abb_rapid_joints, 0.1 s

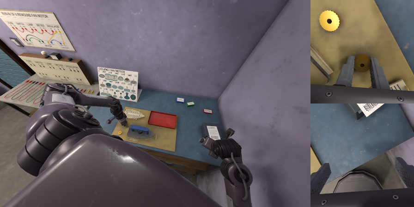R joints -5 12 -24 119 -14 -91 40, 433 -101 237, 34 0 -94, 0 -100 0, 110. L joints 22 73 -72 75 -39 -4 73, 300 518 32, 0 0 -100, 24 97 0, 25. Torso joints 933. Head 36 51. Camera 116 48 838, 51 37 -78, 59 -81 0
T_ROB_R: MoveAbsJ [-5.5,11.6,-23.5,119.1,-14.3,-91.1,40.4], vmax, fine, tool0;
T_ROB_R: g_MoveTo 110.0;
T_ROB_L: MoveAbsJ [22.5,73.2,-72.4,75.1,-39.0,-4.1,72.7], vmax, fine, tool0;
T_ROB_L: g_MoveTo 25.4;
Set_torso [932.7];
Set_head [36.0,51.0];

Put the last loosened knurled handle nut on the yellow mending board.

T_ROB_R: MoveAbsJ [-5.4,11.6,-23.6,119.1,-14.3,-91.1,40.5], vmax, fine, tool0;
T_ROB_L: MoveAbsJ [22.3,72.6,-72.5,74.4,-38.6,-4.2,72.5], vmax, fine, tool0;
T_ROB_L: g_MoveTo 44.4;
Set_head [35.9,51.1];
